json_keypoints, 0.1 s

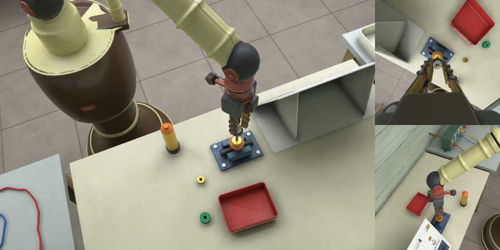R 491 504 173, 0 0 -100, 72 -69 0, 25. Camera 932 381 995, -50 -2 -87, 16 98 -11
{"arm": {"points": [490.5, 504.6, 293.1, 474.2, 520.0, 173.1, 507.0, 488.8, 173.2]}}

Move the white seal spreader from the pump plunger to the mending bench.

{"arm": {"points": [489.5, 503.5, 311.8, 474.6, 517.6, 191.8, 504.6, 489.1, 191.8]}}
